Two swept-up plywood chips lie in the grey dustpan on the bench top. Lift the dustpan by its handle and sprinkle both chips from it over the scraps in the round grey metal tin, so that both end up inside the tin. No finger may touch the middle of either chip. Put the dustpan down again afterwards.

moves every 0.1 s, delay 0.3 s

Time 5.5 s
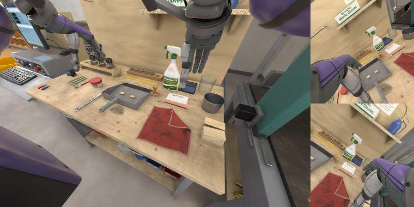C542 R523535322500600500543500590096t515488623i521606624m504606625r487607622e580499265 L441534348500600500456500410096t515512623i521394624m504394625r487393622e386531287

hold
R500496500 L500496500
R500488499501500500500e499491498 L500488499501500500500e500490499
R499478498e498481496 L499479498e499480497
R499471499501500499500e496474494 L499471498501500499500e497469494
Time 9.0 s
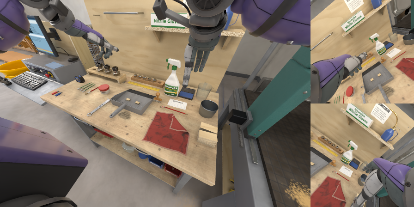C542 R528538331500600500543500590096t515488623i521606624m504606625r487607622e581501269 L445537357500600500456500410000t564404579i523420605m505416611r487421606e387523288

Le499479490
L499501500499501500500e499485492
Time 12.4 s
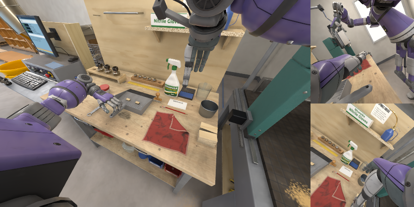C542 R528538331500600500543500590096t515488623i521606624m504606625r487607622e581501269 L442605349535589472416543534000t564404579i523420605m505416611r487422606e407563303

hold
hold
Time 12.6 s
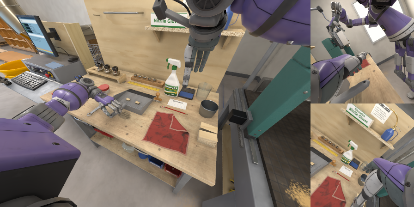C542 R528538330500600500543500590096t515488623i521606624m504606625r487607622e581501269 L442609348535589472417544535000t564404579i523420605m505416611r487422606e409564303

hold
L500506501
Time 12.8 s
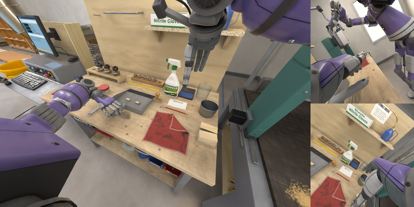C542 R528538330500600500543500590096t515488623i521606624m504606625r487607622e581501269 L442610348535589472417544535000t564404579i523420605m505416611r487422606e409565304

L500512500
L500520500
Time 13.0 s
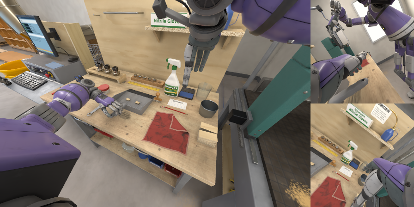C542 R528538330500600500543500590096t515488623i521606624m504606625r487607622e581501269 L442610348535589472417544535000t564404579i523420605m505416611r487422606e409565304

L499525501
L500524501
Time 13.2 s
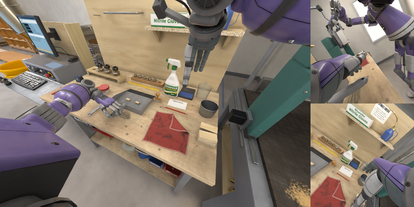C542 R528538330500600500543500590096t515488623i521606624m504606625r487607622e581501269 L442612349535589472417544535000t564404579i523420605m505416611r487422606e410565304

L500518501i500508496m500509496r500508496
L500512500i500506495m500507495r500506495
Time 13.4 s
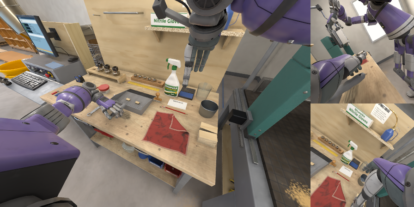C542 R528538330500600500543500590096t515488623i521606624m504606625r487607622e581501269 L442616349535589472417544535000t564404579i523420605m505416611r487422606e411567305

L500507500t499500500i500506496m500506496r500506496
L499504500t497499500i499505497m500506497r500505497
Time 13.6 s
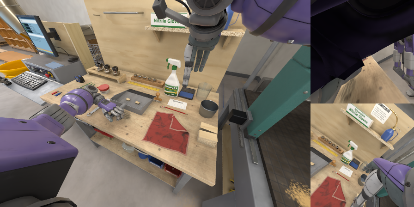C542 R528538330500600500543500590096t515488623i521606624m504606625r487607622e581501268 L442621349535589472417544535000t564404579i523420605m505416611r487422605e415568306

Lt501500500i499503499m500503500r500504500
hold
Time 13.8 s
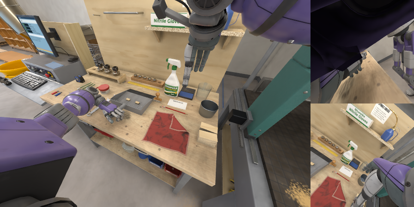C542 R528538330500600500543500590096t515488623i521606624m504606625r487607622e581501269 L442623349535589472417544535000t564404579i523426601m505423607r487428601e417569307

Li500506496m500507495r501507495
Li500510491m500511490r501510490
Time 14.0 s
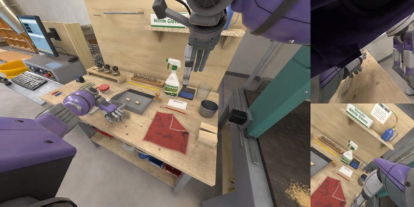C542 R528538330500600500543500590096t515488623i521606624m504606625r487607622e581501269 L442624349535589472417544535000t562404579i523429599m505426605r487431600e418569308

Li500510491m500511490r501510490
Li500508490m500509489r500508489
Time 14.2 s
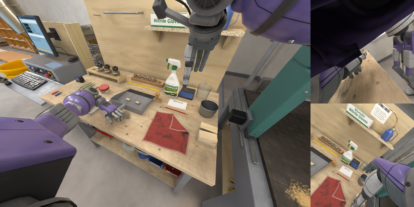C542 R528538330500600500543500590096t515488623i521606624m504606625r487607622e581501269 L442624349535589472417544535000t565404579i522430599m505427606r487432601e418569308

Li500506490m500507489r500507489
Li500506490m500506489r500506489
